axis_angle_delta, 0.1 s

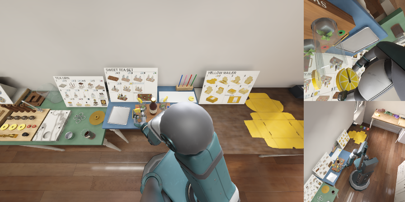R 146 508 162, 56 83 2, -60 42 -68, 32, tips 15 14 125, 15 78 125, 6 43 71. Base. Head 44 57. Camera -10 221 792, 38 38 -84, 70 -71 0

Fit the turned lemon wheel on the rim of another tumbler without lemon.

position: 0.0 0.0 -1.1; rotation: 1.00 -0.04 0.03 0.3; gripper: 2.9; thumb: 0.0 0.2 0.0; index: 0.0 -0.2 0.0; middle: 0.0 0.0 0.0
base: 0.0 0.0 0.0
